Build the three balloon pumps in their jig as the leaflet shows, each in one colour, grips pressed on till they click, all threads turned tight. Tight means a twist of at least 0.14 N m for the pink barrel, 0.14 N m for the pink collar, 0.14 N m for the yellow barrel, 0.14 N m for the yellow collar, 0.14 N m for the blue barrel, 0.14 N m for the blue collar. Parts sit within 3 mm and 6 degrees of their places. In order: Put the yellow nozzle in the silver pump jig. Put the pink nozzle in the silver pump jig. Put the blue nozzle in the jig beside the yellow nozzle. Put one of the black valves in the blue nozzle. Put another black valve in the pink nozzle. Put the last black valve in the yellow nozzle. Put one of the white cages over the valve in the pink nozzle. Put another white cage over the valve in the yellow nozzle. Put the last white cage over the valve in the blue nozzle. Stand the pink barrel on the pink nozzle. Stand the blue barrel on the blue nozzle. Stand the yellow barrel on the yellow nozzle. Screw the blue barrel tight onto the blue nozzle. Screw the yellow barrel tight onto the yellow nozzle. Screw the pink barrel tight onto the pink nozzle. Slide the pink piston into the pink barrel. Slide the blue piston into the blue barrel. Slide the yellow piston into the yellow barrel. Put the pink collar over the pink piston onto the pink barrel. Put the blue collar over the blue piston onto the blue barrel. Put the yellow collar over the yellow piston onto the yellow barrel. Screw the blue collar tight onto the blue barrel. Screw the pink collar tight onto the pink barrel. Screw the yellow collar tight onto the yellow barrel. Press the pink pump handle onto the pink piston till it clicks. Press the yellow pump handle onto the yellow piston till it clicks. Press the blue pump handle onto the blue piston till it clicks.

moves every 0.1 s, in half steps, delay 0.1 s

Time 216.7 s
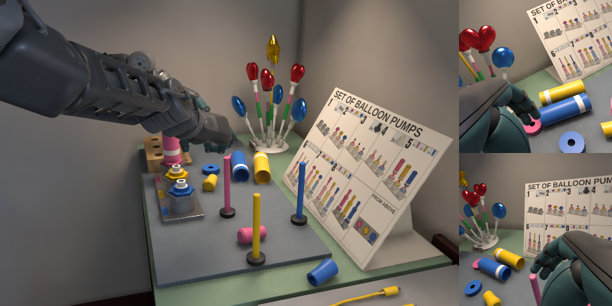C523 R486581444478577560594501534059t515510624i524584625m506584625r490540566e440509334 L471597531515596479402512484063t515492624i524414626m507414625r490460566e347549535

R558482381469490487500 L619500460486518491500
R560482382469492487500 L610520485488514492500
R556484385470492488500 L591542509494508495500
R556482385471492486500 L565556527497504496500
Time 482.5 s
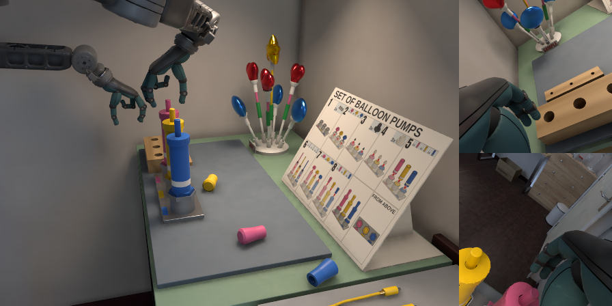C523 R458575506499600500404499471056t515512625i524583626m506583625r490540565e458506436 L417601558500600500410500457061t515491625i523416626m506415626r490460566e310535523

R501530498i500501500m500501500
R500522500m500501500
R500512500
hold
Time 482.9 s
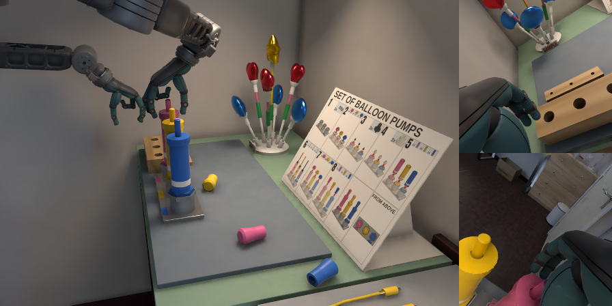C523 R458580506499600500404499471060t515510625i524584625m506584625r490540566e456508437 L417601558500600500410500457061t515491625i523416626m506415626r490460566e310535523

hold
hold
hold
Rt500505500i500495500m500495500
hold
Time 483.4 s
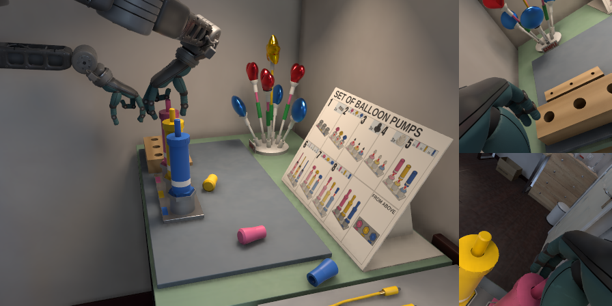C523 R458580506499600500404499471058t515510625i524583625m506584625r490540566e456508436 L417601558500600500410500457061t515491625i523416626m506415626r490460566e310535523

Ri500495500m500495500
Rt500504500i500495500m500495500
Rt500504500i500495500m500495500
Rt500499500i500495500m500495500
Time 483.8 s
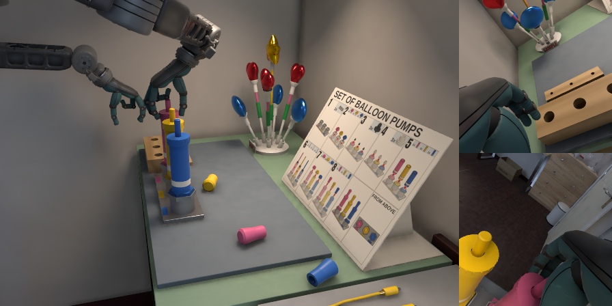C523 R458580506499600500404500471048t515514625i524577625m506578626r490540566e456508436 L417601558500600500410500457061t515491625i523416626m506415626r490460566e310535523

Rt500504500i500499500m500498500r500500499
Rt501512498i499496499m500496498r500500497
Rt501521497i499494499m500494498
Rt501520496i499491498m500492497r500500497
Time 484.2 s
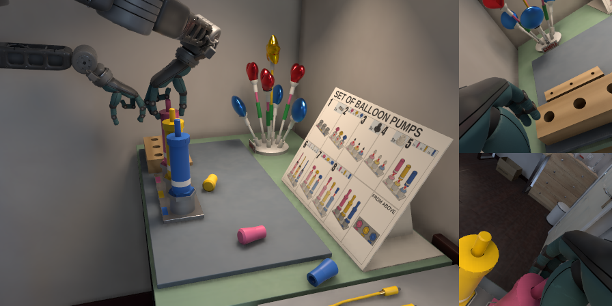C523 R458580506499600500404499471046t515515624i524576625m506576625r490540564e456508436 L417601558500600500410500457061t515491625i523416626m506415626r490460566e310535523

R499500502500510500500t501520496i499489498m500489497r500500497
R499500502500528500500r500500497
R500500500502556501500r500500497e527512444
R501500498502586501500r500501497
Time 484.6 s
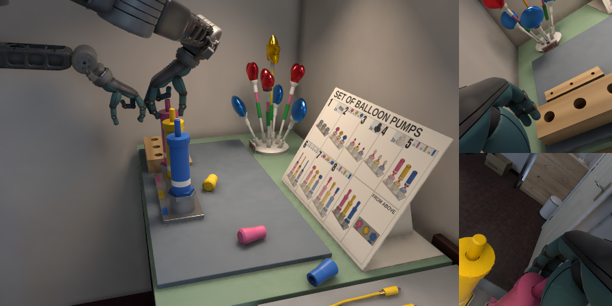C523 R458581506500600500401500484045t515516624i524576625m506576625r490540561e457509435 L417600558500600500410500457061t515491625i523416626m506415626r490460566e310535523

R503502499502604501500
R500502500501610503500r500501497
R500500500501610503500e518522391
R500502500504606502500
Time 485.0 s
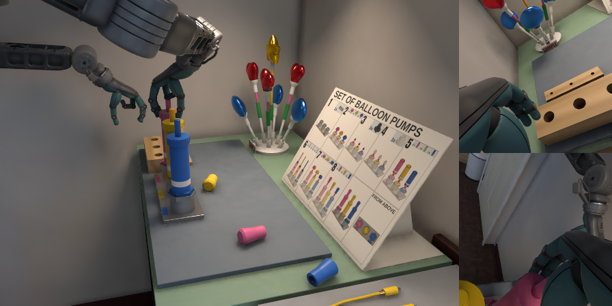C523 R458581506500600500415500552045t515516624i524576625m506576625r490541557e463514415 L417601558500600500410500457061t515491625i523416626m506415626r490460566e310535523

R500500500504598502500r500501499
R500500500504584502500 L500500500
R500500500502562501500
R499500502502532501500e500498482
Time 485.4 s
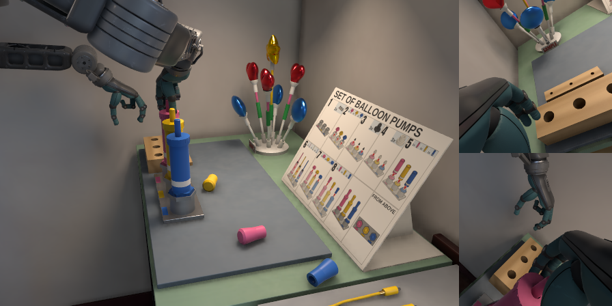C523 R459581506500600501463499593045t515516624i524576625m506576625r490542556e465516398 L417601558500600500410500457061t515491625i523416626m506415626r490460566e309535523

hold
hold
hold
R500500500500498500500t502517497i499491499m500491498r500501500
R502500501500494500500t501507499i500496499m500496499
